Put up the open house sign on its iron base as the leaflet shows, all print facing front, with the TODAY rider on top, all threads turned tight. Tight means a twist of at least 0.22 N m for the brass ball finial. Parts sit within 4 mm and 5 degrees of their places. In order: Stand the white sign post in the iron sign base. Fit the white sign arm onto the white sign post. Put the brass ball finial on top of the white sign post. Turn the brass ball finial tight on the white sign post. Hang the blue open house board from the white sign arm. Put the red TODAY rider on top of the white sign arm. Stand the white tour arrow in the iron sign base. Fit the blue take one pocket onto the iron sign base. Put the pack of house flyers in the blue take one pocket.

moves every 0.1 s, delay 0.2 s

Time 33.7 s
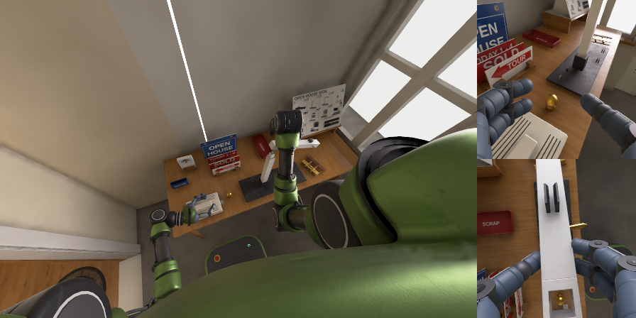C558 R555646365530595506536495407026t500479645i512522647m488522646e551653284 L466702314564536568574497432050t500534645i512467647m488467646e455654216

hold
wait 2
R500499499501500498500
R499498499502500496500
R499498498504500492500
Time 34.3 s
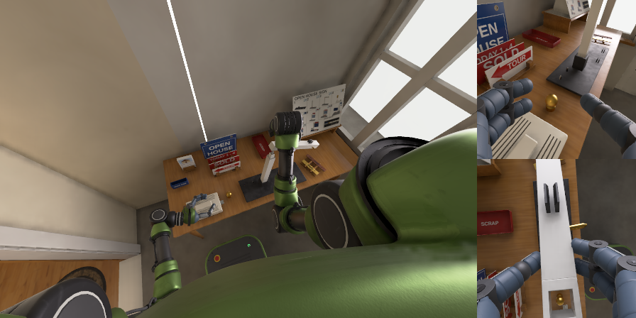C558 R555646365531595506535494407026t500479645i512522647m488522646e551653284 L466702314564536568574497432050t500534645i512467647m488467646e455654216

R498498498505500488500
R498499497506500484500
R497499498507499481500t500524490i500475489
R498499498507499481500
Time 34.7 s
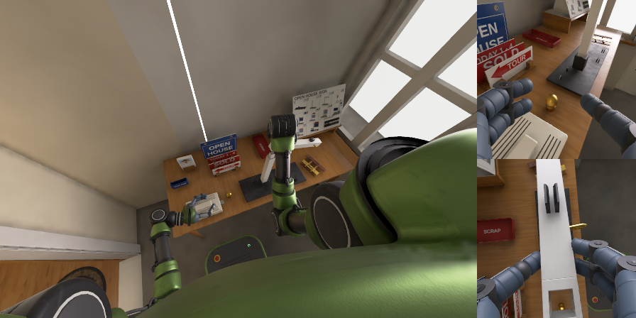C558 R555646365541591510535495406026t500479645i512522647m488522646e550653281 L466702314564536568574497432050t500534645i512467647m488467646e455654216

R498499498507499483500
R499499498505500487500
R499499498504500491500
hold
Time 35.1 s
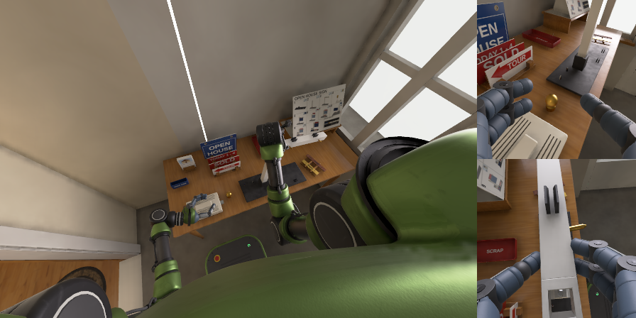C558 R555646365558580517535495406025t500479645i512522647m488521646e550654275 L466702314564536568574497432050t500534645i512467647m488467646e455654216

hold
hold
hold
hold
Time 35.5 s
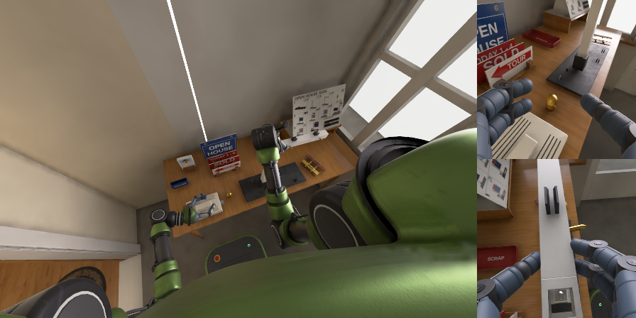C558 R554645365561577518534495406025t500479645i512522647m488521646e550654273 L466702314564536568574497432050t500534645i512467647m488467646e455654216

hold
R501500498
hold
hold
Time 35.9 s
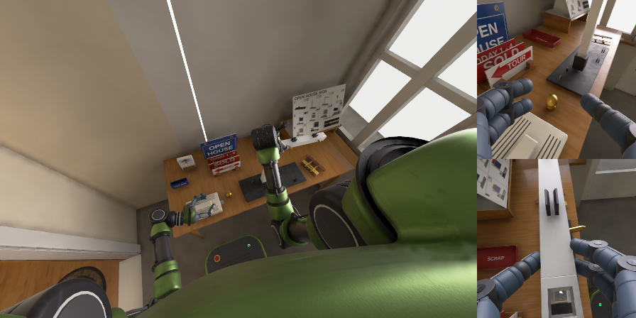C558 R554646364561577518534495406025t500479645i512522647m488521646e550654273 L466702314564536568574497432050t500534645i512467647m488467646e455654216

hold
R500499499501500498500
R500499499501500496500
R499500499502500493500
